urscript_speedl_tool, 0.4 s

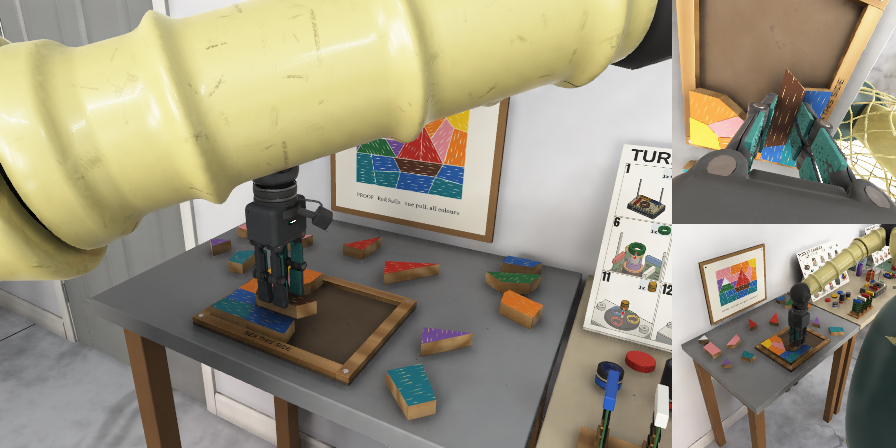R -90 387 690, 0 100 1, -53 1 -85, 29. Base. Camera 455, 0 38 93, 100 1 0

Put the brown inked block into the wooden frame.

speedl(in_tool([-0.002, 0.002, 0.016, 0.00, 0.00, 0.00]), a=5)
rq_move(203)
set_base([0.000, 0.000, 0.000])
